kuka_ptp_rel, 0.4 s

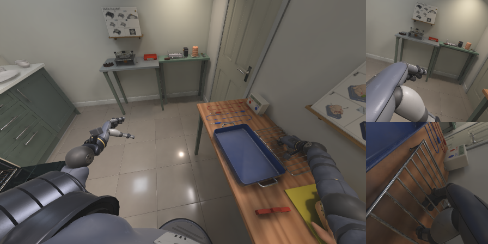R joints 52 23 -23 25 56 -33 -67, 742 -418 874, 27 -33 -90, 84 54 5, 40, tips 15 20 124, 24 75 125, 7 75 125, -10 41 59, -21 41 54. L joints -32 16 41 138 37 -46 55, 399 421 1092, 75 -34 -57, -54 -82 -21, 96, tips 15 12 123, 21 -106 124, 4 -106 125, -13 -107 122, -28 -104 102. Torso joints 820. Base. Camera 127 28 1533, 65 25 -72, 35 -94 0

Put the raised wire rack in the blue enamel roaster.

R: PTP_REL {A1 -1.65, A2 2.34, A3 -0.98, A4 7.40, A5 -3.28, A6 -3.35, A7 6.71}
R: GRIP(24.0)
R: SET_thumb({thumb_x 1.3, thumb_y 7.2, thumb_z -1.3})
R: SET_index({index_x 0.0, index_y -3.4, index_z -0.9})
R: SET_middle({middle_x -0.8, middle_y -1.8, middle_z -0.7})
R: SET_ring({ring_x -0.2, ring_y -0.3, ring_z -0.6})
R: SET_little({little_x -0.4, little_y -0.2, little_z -1.0})
L: PTP_REL {A1 -0.08, A2 -0.03, A3 0.05, A4 0.06, A5 0.05, A6 0.04, A7 -0.02}
